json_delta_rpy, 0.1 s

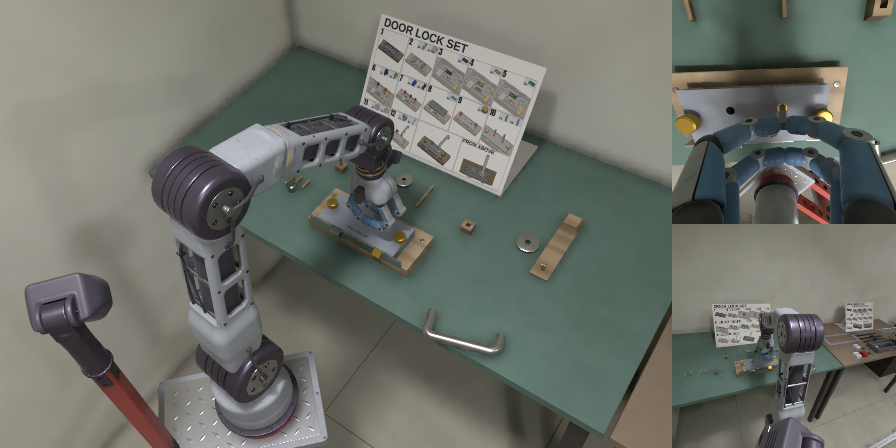R 561 -318 93, -2 -2 -100, -74 -67 3, 3, tips 19 -10 130, 18 9 130, -18 5 129, -18 -6 129. Base. Camera -295 -185 1143, 64 -3 -77, -17 -98 -10

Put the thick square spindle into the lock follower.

{"arm": {"position": {"x": 0.1, "y": 0.0, "z": -1.8}, "rotation": {"roll": -0.2, "pitch": 0.1, "yaw": -0.3}, "grip": 0.00}}
